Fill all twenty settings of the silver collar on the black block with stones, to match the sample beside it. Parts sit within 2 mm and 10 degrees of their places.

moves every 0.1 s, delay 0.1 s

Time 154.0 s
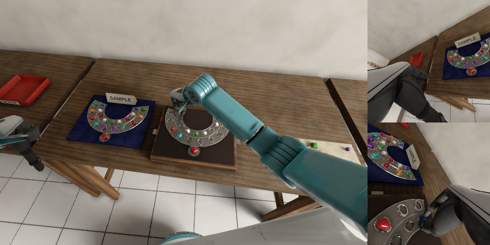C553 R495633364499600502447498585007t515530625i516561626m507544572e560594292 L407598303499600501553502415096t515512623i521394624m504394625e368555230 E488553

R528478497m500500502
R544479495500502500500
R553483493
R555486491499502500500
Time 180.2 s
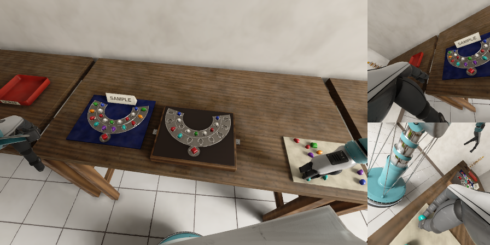C553 R603643301499600500400499495003t515533625i516558626m507544574e624575239 L407598303499600501553502415096t515512623i521394624m504394625e368555230 E488553

Rt501503499
hold
R500501500
R500500500
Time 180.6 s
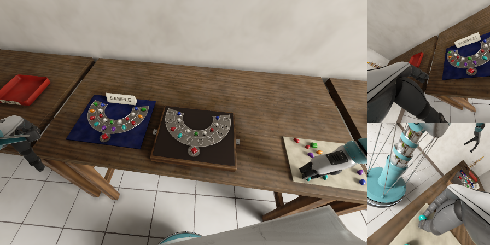C553 R603643301499600500400499495003t515533625i516558626m506543573e624575239 L407598303499600501553502415096t515512623i521394624m504394625e368555230 E488553

R500498500
R500495500
R499491500
R499488500500499500500
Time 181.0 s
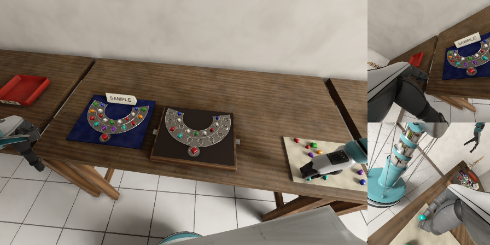C553 R603642301498600500400498495003t515533625i516558626m506543573e624574238 L407598303499600501553502415096t515512623i521394624m504394625e368555230 E488553

R497487501500498500500
R494489502500496500500
R486491506500495500500
R473493512500495500500
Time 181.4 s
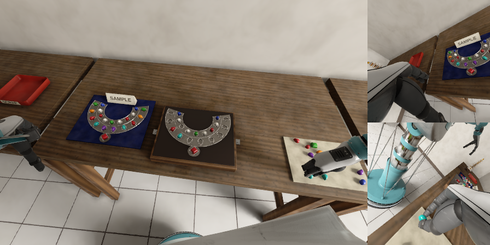C553 R601637301499600500400499491003t515533625i516558626m506543573e625573240 L407598303499600501553502415096t515512623i521394624m504394625e368555230 E488553

R462492517500496500500
R456490519500496500500
R453488520500496501500
R452487520500496501500
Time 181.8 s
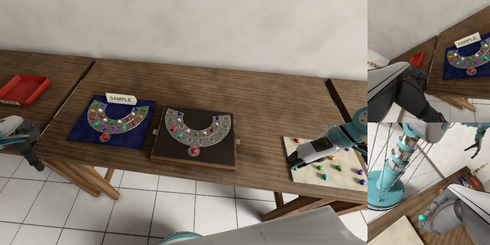C553 R585633308499600500401499485002t515533625i516558626m506543573e624574250 L407598303499600501553502415096t515512623i521394624m504394625e368555230 E488553

R451487520500495501500
R451488521500495500500
R451491521500496500500
R452495520500496501500
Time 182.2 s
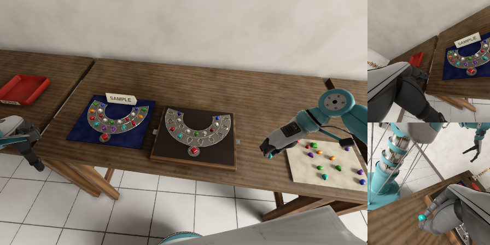C553 R565628317500600499402499478002t515533625i516558626m506543573e616580265 L407598303499600501553502415096t515512623i521394624m504394625e368555230 E488553

R452498520501496501500
R452499521501496501500
R451500521500496501500
R451501520500495500500
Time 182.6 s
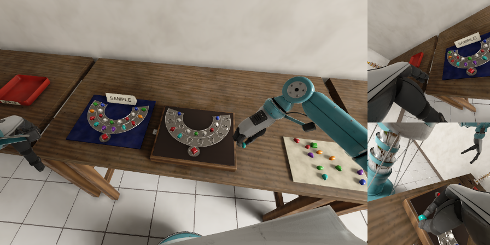C553 R544627326499600499404499472002t515533625i516558626m506543573e602587279 L407598303499600501553502415096t515512623i521394624m504394625e368555230 E488553

R456502518501495500500
R464504515501496500500
R475506510500497501500
R485508506500498501500
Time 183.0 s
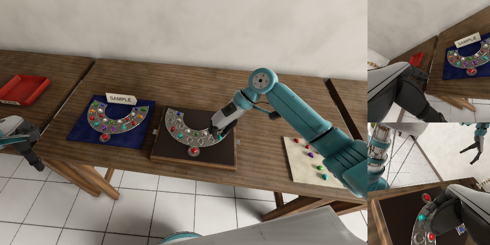C553 R527629333499600499406499466002t515533625i516558626m506543573e588590288 L407598303499600501553502415096t515512623i521394624m504394625e368555230 E488553

R493507503501498500500
R498503502501499500500
hold
R500500500
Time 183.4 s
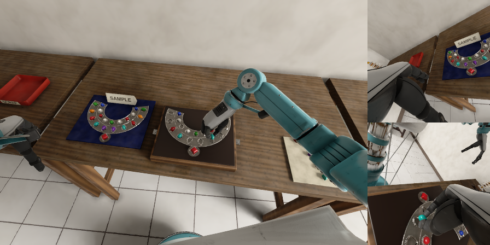C553 R524631334499600499407499464002t515533625i516558626m506543573e586590289 L407598303499600501553502415096t515512623i521394624m504394625e368555230 E488553

hold
Rt499502499m500500499
hold
hold
R500504500500499500500
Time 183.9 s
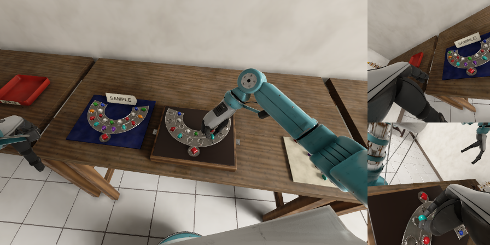C553 R524631334498600500407498464003t514533624i516558626m506543572e586590289 L407598303499600501553502415096t515512623i521394624m504394625e368555230 E488553

R500508500500498500500
R500509500500497500500
R500507500500497500500
R500505500
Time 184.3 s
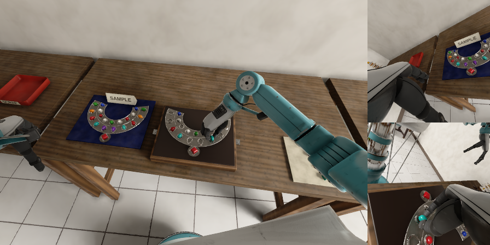C553 R524634334498600499408498460003t514533624i516558626m506543572e585590289 L407598303499600501553502415096t515512623i521394624m504394625e368555230 E488553

R500505500
R500504500
R500503500
hold
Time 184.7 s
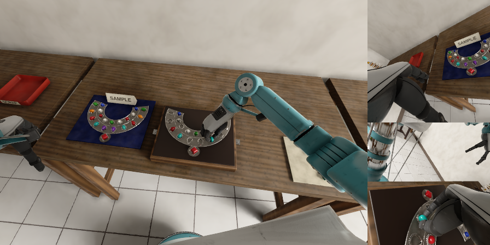C553 R524635334498600499408498460003t514533624i516558626m506543572e585591289 L407598303499600501553502415096t515512623i521394624m504394625e368555230 E488553

Rt501503500
hold
hold
Rt500501500i500499500
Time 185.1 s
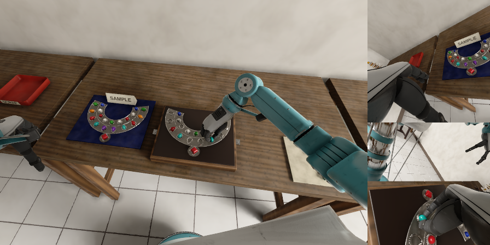C553 R524636334498600500408498460003t514533625i516558626m506543572e585591289 L407598303499600501553502415096t515512623i521394624m504394625e368555230 E488553

R500500500t500500499i500499500
Rt500499500i500501500
R500499500t500498500i500502500
R500496500t500497500i500503500
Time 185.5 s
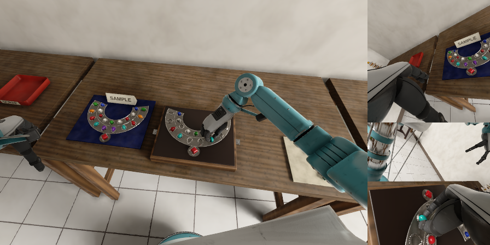C553 R524635334499600499408498460004t514532625i516559626m506543572e585591289 L407598303499600501553502415096t515512623i521394624m504394625e368555230 E488553

R501493501500501500500t500497500i499504500
R503487500500504500500t500497500i499506500m500500501
R508482500500509500500t501499500m500500502
R521479499500514500500i500503500
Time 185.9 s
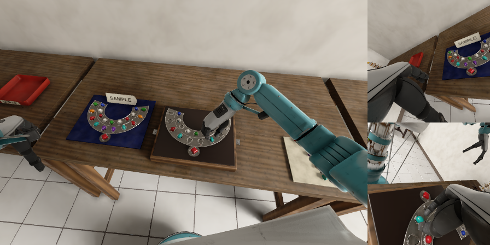C553 R526630334499600500406499466010t514529625i515564626m506543573e588590288 L407598303499600501553502415096t515512623i521394624m504394625e368555230 E488553

R534478498500518500500
R543482497500519500500
R546487498500520500500
R547491498499520500500
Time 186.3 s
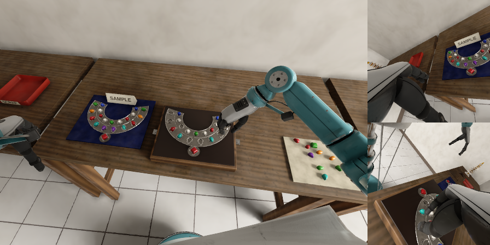C553 R542623333499600501400499493010t515529625i515564626m506543574e603586279 L407598303499600501553502415096t515512623i521394624m504394625e368555230 E488553

R547492498499520500500
R547494498500519500500e530487469
R548496497500519500500e526487468
R548498497500519500500
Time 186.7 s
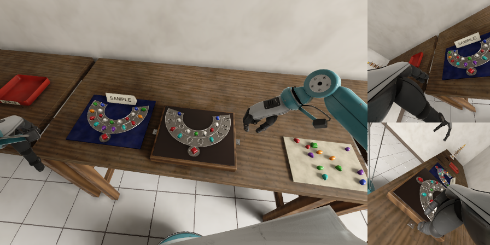C553 R562620332498600501402498521010t515529625i515564626m506543574e616581266 L407598303499600501553502415096t515512623i521394624m504394625e368555229 E488553

R548500498500520500500
R548502498500520499500
R548503498500520499500
R548505498499519500500
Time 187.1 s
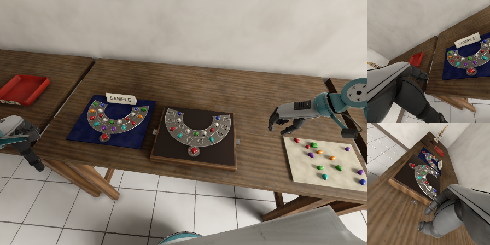C553 R582620331499600501412498548010t515529625i515564626m506543574e622576253 L407598303499600501553502415096t515512623i521394624m504394625e368555230 E488553

R548507497499519500500
R547509498500520499500
R546511498500520499500
R545515498500519499500
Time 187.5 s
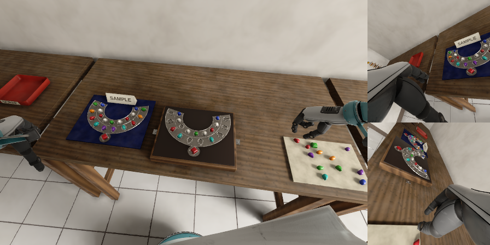C553 R602624330499600501430498571010t515529625i515564626m506543574e622577244 L407598303499600501553502415096t515512623i521394624m504394625e368555230 E488553

R541519498500517499500
R529521498500514499500
R516519499500510500500
R506511500500506500500
